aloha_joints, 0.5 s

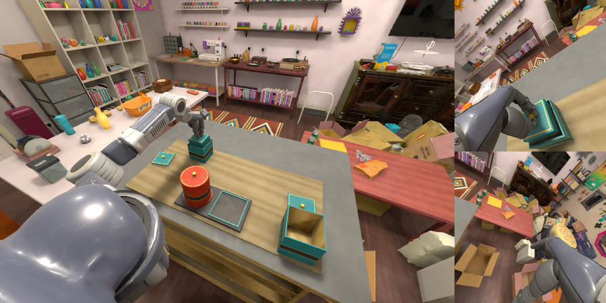R joints 50 97 -39 67 57 -105 17, 560 -402 383, 0 0 -100, 97 -25 -1, 96, tips 15 -12 123, 21 106 124, 4 106 125, -13 107 122, -28 104 102. L joints 74 78 -70 71 65 -65 12, 557 537 143, 5 -1 -100, -95 -32 -4, 3, tips 15 -36 124, 24 -50 125, 6 -57 125, -10 -43 56, -22 -42 51. Torso joints 577. Base. Head 36 40. Camera 103 50 588, 62 45 -64, 58 -81 0
[1.289, 1.355, -1.219, 1.233, 1.129, -1.138, 0.203, 0.03, 0.015, -0.036, 0.124, 0.024, -0.050, 0.125, 0.006, -0.057, 0.125, -0.010, -0.043, 0.056, -0.022, -0.042, 0.051, 0.878, 1.693, -0.673, 1.169, 0.994, -1.835, 0.305, 1.00, 0.015, -0.012, 0.123, 0.021, 0.106, 0.124, 0.004, 0.106, 0.125, -0.013, 0.107, 0.122, -0.028, 0.104, 0.102, 0.577, 0.000, 0.000, 0.000, 0.621, 0.697]

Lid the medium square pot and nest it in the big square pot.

[1.299, 1.275, -1.261, 1.229, 1.077, -1.066, 0.196, 0.00, 0.015, -0.045, 0.121, 0.022, -0.047, 0.123, 0.006, -0.051, 0.122, -0.011, -0.044, 0.055, -0.022, -0.042, 0.050, 0.878, 1.695, -0.672, 1.167, 0.995, -1.836, 0.304, 1.00, 0.015, -0.012, 0.123, 0.021, 0.106, 0.124, 0.004, 0.106, 0.125, -0.013, 0.107, 0.122, -0.028, 0.104, 0.102, 0.576, 0.000, 0.000, 0.000, 0.618, 0.697]
